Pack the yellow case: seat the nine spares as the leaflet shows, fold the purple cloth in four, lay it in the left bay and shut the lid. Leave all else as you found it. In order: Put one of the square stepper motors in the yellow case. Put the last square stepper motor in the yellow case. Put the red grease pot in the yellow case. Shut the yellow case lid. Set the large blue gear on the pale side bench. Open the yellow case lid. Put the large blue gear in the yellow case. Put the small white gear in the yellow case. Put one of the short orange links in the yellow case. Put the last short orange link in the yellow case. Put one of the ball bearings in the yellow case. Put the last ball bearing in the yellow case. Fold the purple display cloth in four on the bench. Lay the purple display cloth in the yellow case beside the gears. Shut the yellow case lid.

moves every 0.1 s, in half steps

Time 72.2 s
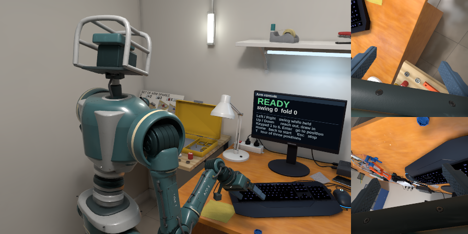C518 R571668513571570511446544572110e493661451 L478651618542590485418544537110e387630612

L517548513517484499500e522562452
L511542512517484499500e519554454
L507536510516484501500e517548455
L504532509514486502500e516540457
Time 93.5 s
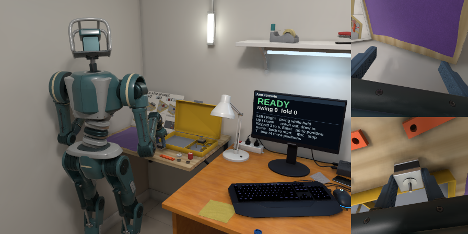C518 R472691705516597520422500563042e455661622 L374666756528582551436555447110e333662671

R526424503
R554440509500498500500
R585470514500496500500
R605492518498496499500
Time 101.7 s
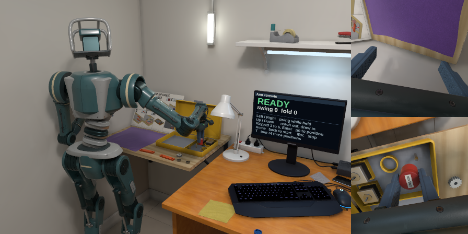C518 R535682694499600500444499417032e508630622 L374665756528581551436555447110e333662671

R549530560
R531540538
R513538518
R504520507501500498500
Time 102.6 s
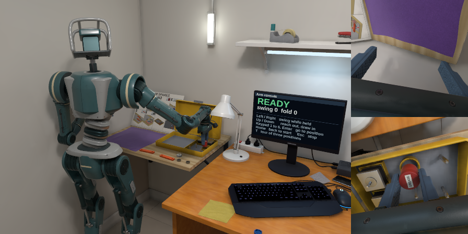C518 R541689702500600500444500417032e508632634 L374666756528582551436555447110e333662671

R501516496
R501520496
R500518500
R499520502
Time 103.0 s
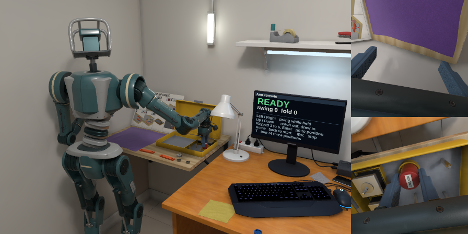C518 R541693701500600500444500417032e507633635 L374666756528581551436555447110e333662671

R500520500
R500514500
hold
hold
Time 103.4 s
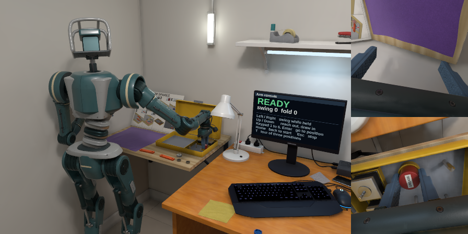C518 R541695701500600500444500417032e506634635 L374665756528581551436555447110e333662671

R500502500500500500510
R500502500500500500509
hold
hold
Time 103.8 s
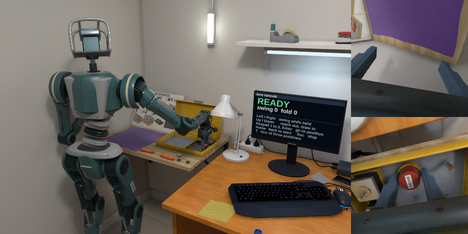C518 R541696701500600500444500417041e506634635 L374666756528582551436555447110e333662671

R500494500
R500472500
R499446502502502501500
R496424515508514502500e507490498
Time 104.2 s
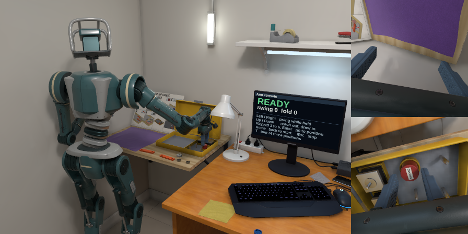C518 R541688702500600501443501418041e508632634 L374665756528581551436555447110e333662671

R491414533514528502500
R486416548520542504500
R484422558526552505500
R484424564529554506500
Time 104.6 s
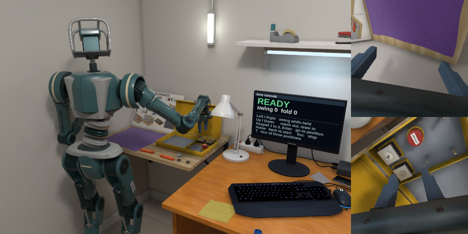C518 R538669713500598518419511443041e507632636 L374666756528582551436555447110e333662671

R484426564527554506500
R484426564527554506500
R486426563529554506500
R487424561529556506500
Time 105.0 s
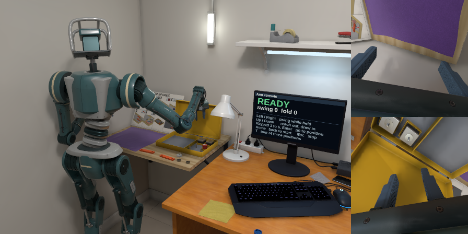C518 R535653727508592537402515484041e504635643 L374666756528582551436555447110e333662671

R487424561527556506500
R489426561527554506500e477508558
R489426561529554506500
R487424559529554506500
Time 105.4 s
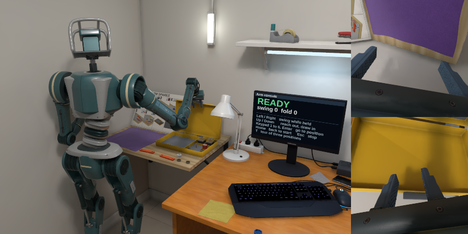C518 R532636740522584550404509528041e500636656 L374666756528582551436555447110e333662671

R488426555527552506500
R491440545522544504500
R495456534516532502500
R497476518510516501500
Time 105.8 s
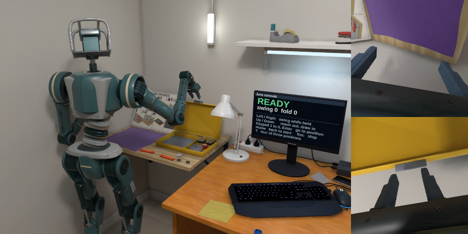C518 R531624749535577553417500555041e495634668 L374666756528581551436555447110e333662671

hold
hold
hold
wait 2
R503506505500500500540
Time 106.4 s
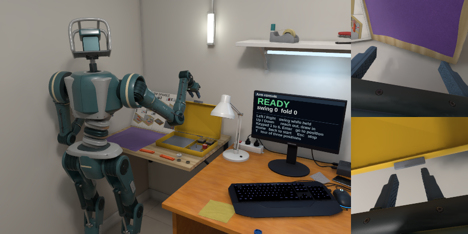C518 R531624749536576554417500556041e495634668 L374666756528581551436555447110e333662671

R506512508500502500540
R507516510500500500540
R507516510
R507514510
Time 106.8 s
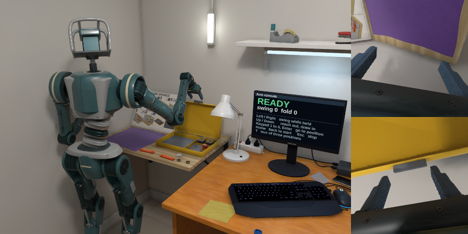C518 R532627752536577554417500556077e495634668 L374666756528581551436555447110e333662671

R507514512
R507514512
R507514510
R509514513
